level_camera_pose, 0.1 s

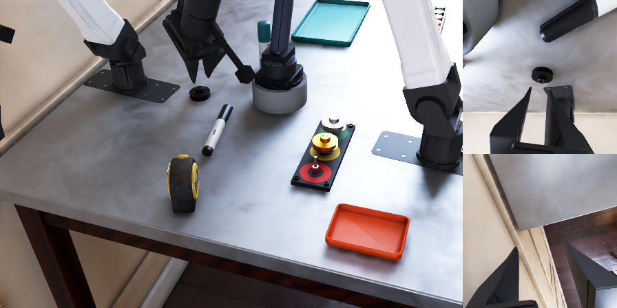R -411 453 697, -1 100 6, 89 3 -46, 75. L -99 523 927, -27 85 44, -85 0 -52, 28. Camera 1423, -5 61 79, 100 8 0
R397613424499600506589503454075 L475631482473585544415500448028

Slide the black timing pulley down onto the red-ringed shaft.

hold
